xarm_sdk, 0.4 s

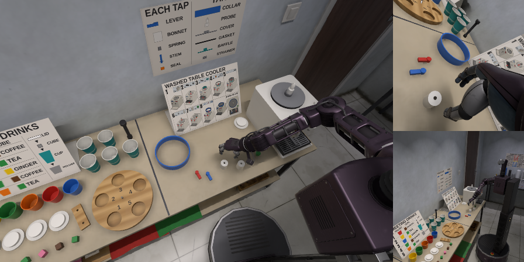R 389 150 121, 0 -1 -100, 55 83 -1, 52, tips 12 7 105, 20 72 105, 5 72 106, -8 34 55, -18 32 50. Base. Camera 5 386 988, 52 -11 -85, -16 -99 2
arm.set_servo_cartesian([388.7, 150.2, 121.2, -179.7, 0.1, 146.4])
arm.set_gripper_position(546)
arm.move_thumb(12.0, 7.3, 104.5)
arm.move_index(19.9, 71.7, 105.2)
arm.move_middle(5.5, 71.6, 105.6)
arm.move_ring(-8.4, 34.0, 55.4)
arm.move_little(-17.7, 32.4, 49.5)
base.move(0.0, 0.0, 0.0)

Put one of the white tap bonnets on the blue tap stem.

arm.set_servo_cartesian([380.9, 159.7, 92.0, -180.1, 0.2, 149.1])
arm.set_gripper_position(548)
arm.move_thumb(12.1, 7.0, 104.5)
arm.move_index(19.8, 71.8, 105.2)
arm.move_middle(5.5, 71.7, 105.6)
arm.move_ring(-8.4, 34.0, 55.6)
arm.move_little(-17.4, 32.5, 49.5)
base.move(0.0, -0.1, 0.0)
